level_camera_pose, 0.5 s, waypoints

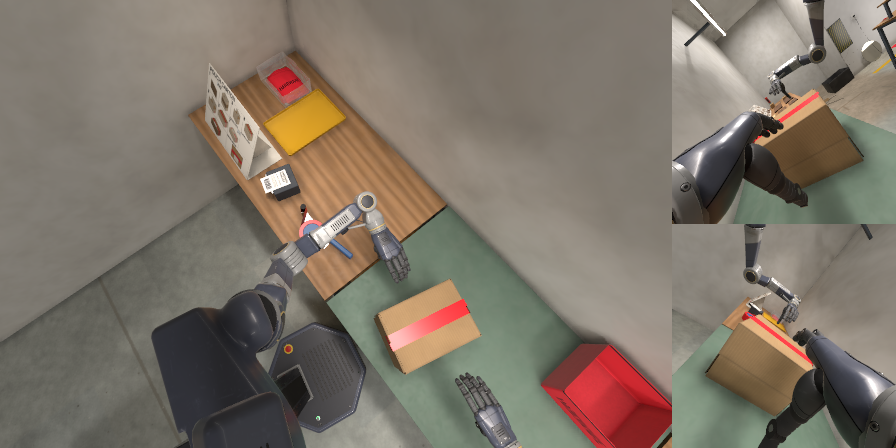R 336 1040 -180, -23 87 44, -39 -50 77, 96, tips 15 -36 106, 21 130 107, 4 130 108, -13 131 105, -31 125 83. L 134 1040 213, 23 86 -45, -40 50 77, 96, tips 15 12 123, 21 -106 124, 4 -106 125, -12 -107 121, -28 -105 102. Base. Camera 1266, -4 94 33, 100 4 0
R584760205477587544461450577096t500500500i500500500m500500500r500500500l500500500 L533760303523586455460550577096t500500500i500500500m500500500r500500500l500500500 B500500500

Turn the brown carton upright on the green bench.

R584760204477587544461450578096i500500501m500499500 L534760303523586455460550577096 B513534475
